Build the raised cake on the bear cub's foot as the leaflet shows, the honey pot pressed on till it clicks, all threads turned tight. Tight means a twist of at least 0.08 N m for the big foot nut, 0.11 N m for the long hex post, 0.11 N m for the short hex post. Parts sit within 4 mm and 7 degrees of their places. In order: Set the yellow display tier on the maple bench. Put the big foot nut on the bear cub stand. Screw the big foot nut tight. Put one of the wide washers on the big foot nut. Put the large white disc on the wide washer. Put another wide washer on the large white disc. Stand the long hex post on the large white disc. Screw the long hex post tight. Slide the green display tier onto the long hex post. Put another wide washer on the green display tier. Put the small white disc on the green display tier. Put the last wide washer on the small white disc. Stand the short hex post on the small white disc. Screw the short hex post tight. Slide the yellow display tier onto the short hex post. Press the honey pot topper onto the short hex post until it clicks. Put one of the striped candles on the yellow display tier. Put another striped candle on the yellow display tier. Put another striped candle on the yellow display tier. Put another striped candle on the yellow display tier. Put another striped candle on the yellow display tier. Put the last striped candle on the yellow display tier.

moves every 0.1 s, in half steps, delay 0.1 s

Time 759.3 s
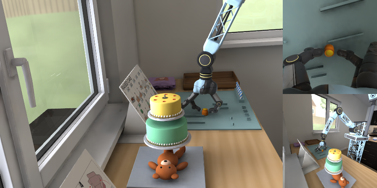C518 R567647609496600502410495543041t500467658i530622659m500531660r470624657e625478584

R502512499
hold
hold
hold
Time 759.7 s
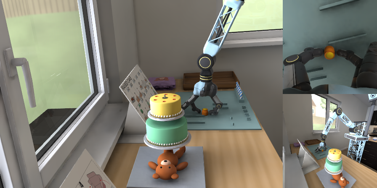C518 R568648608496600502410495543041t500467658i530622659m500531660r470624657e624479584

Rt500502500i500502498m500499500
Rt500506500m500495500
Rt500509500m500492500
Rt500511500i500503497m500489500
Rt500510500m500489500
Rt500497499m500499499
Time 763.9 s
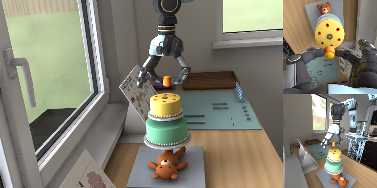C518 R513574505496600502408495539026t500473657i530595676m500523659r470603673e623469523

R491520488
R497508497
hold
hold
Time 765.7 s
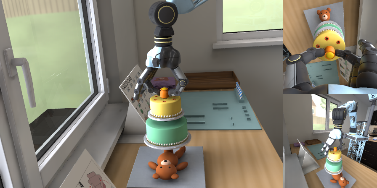C518 R511583502496600501408496539026t500473657i530595676m500523659r470603673e620473522

R501500502t500508497i500501500m500487494
R501502502t500512494i500502499m500479489r500506496
Rt500514494i500501500m500478489
R500504500t500515493i500499500m500477488r500505497
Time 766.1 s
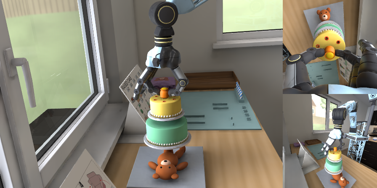C518 R511583502496600501408496539025t500474657i530596676m500522659r470604673e620473522

R500508500
R500512500t500514494
R501516502
R501520502
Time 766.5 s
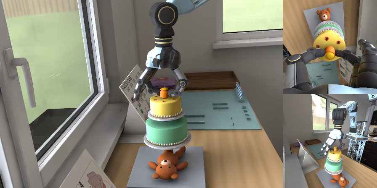C518 R511584502496600501408496539025t500474656i530595676m500522658r470608671e620473522

R501524502
R500528500
hold
hold
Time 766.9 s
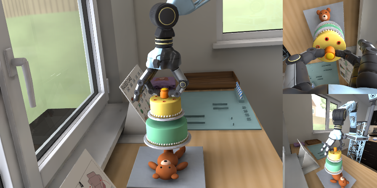C518 R511584502496600501408496539025t500474655i530595676m500522657r470608670e620473522

R501516502
R501506502
R501498502
R501492502
R501490502
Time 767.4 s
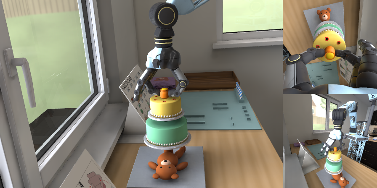C518 R511584502496600501408496539025t500474656i530595676m500522658r470608670e620473522

R501488502
hold
hold
hold
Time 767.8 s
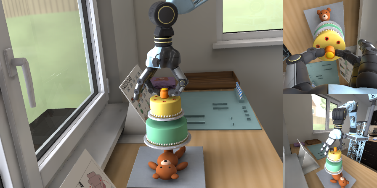C518 R511583502496600501408496539025t500474658i530595676m500522660r470608670e620473522

R501492502t500508496m500487494
Rt500500499m500499500
Rt500499500m500501500
hold
Rt500500499m500500499
Rt500499499m500501499
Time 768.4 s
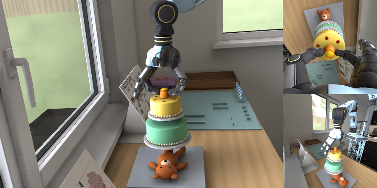C518 R511582502496600501408496539029t500472658i530595676m500524661r470608670e621472522

Rt500495500i500502499m500505499r500501499
Rt500493500i500514493m500508500r500508494
Ri500517491m500506500r500511492
Rt500498500i500520488m500503500r500511492
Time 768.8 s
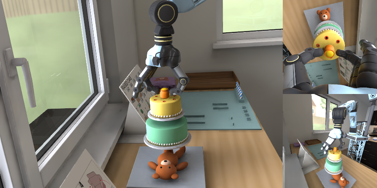C518 R511582503496600501408496539041t500466658i530605671m500530660r470611668e621472522

Rt500501500i500517488r500507495
Ri500513490r500505496
Rr500505495
Ri500504497r500506495
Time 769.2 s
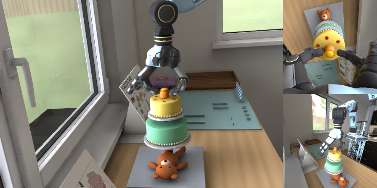C518 R511582502496600501408496539040t500467658i530622659m500531660r470619662e621472522

R500492500i500502498r500505496
R500478500
R500466500r500504496
R503462501
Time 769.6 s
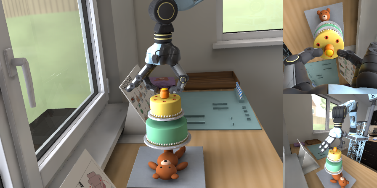C518 R511579502496600501408496539040t500467658i530620661m500531660r470622659e621471522

R503472501i500503497
R500484500i500503497r500504496
R500496500i500503497
Ri500503497
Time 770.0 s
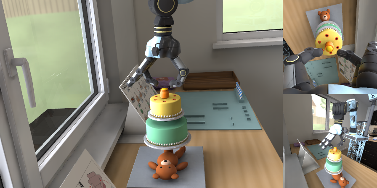C518 R511575502496600501408496539040t500467658i530618662m500531660r470621660e622470522

Ri500503497
Rt500498503i500503497m500502503
Rt500487512i500503497m500515512
Rt500465520i500507494m500537519
Rt500449516i500508493m500546515
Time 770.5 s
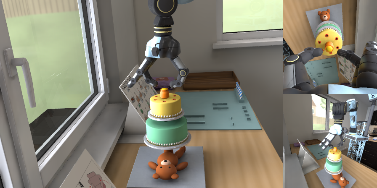C518 R511575502496600501408496539055t500461665i530615665m500539668r470621660e622470522

Rt500454508i500508493m500539507
Rt500471500i500508493
Rt500486497i500505496m500513498
Ri500505496
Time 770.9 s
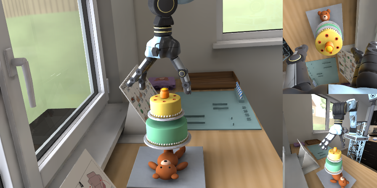C518 R511575502496600501408496539151t500410677i530622660m500585679r470621660e622470522

Rm500505499
R500488500t500502499m500496500r500504497
R501466502t500506499m500492500
R516458519500498500500t500509500m500488500
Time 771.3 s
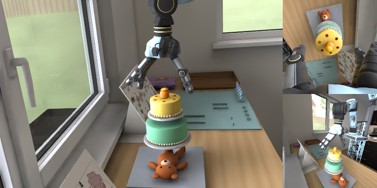C518 R511573502496600501408496539153t500410676i530623658m500587678r470623659e623469522

R543472550t500510500m500489500
R562496577500496500500t500510500m500489500
R570514587t500508500m500490500
R572526586500496500500t500507500m500489500
